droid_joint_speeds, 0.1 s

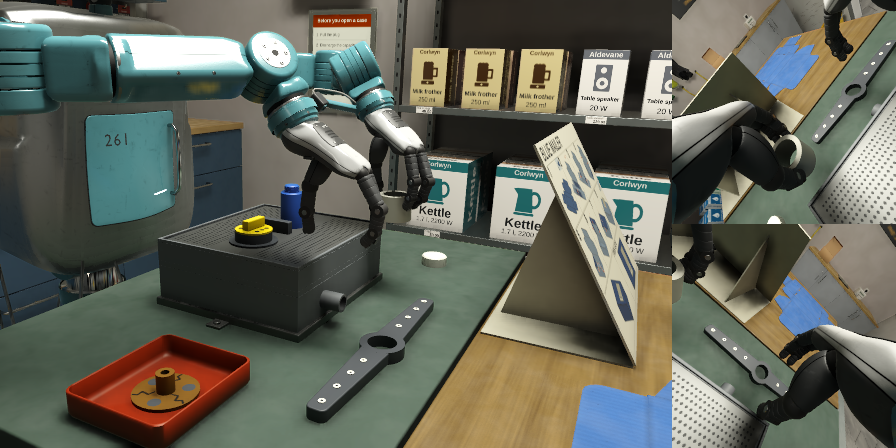R joints 97 28 -88 91 -125 75 -114, 612 -106 151, -1 0 -100, 100 1 -1, 71, tips 15 4 124, 24 90 125, 6 90 125. L joints 97 29 -87 90 59 -68 53, 610 87 156, 1 0 -100, -97 25 -1, 45, tips 15 -17 124, 24 -76 125, 7 -77 125. Torso joints 270. Base. Camera 932 -725 348, -45 85 -26, 88 47 3

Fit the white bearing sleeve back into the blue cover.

[-0.25, -0.30, -0.07, -0.93, -0.05, -0.54, -0.42, 0.26, 0.000, 0.000, 0.000, 0.000, 0.000, 0.000, 0.000, 0.000, 0.000, 0.22, 0.08, 0.11, 0.78, 0.06, -0.51, 0.56, 0.68, 0.000, 0.000, 0.000, 0.000, 0.000, 0.000, 0.000, 0.000, 0.000, 0.008, 0.000, 0.000, 0.00]
